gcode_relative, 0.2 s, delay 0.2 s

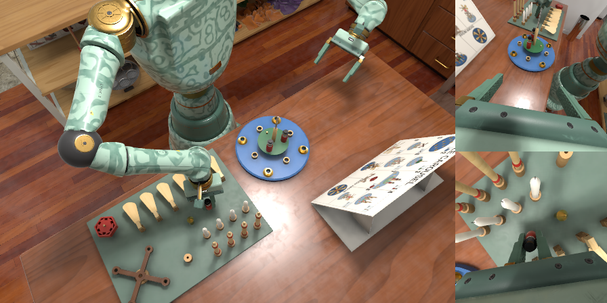R 418 -347 809, 21 -15 -97, -58 -82 0, 20. L 454 255 945, -6 -77 -63, -100 9 0, 110. Base. Camera 716 -517 1765, -35 33 -88, 75 66 -5

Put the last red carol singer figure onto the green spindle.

T1 G91 G1 X-2.8 Y51.7 Z26.1 A0.2 B0.3 C0.0 S0.4
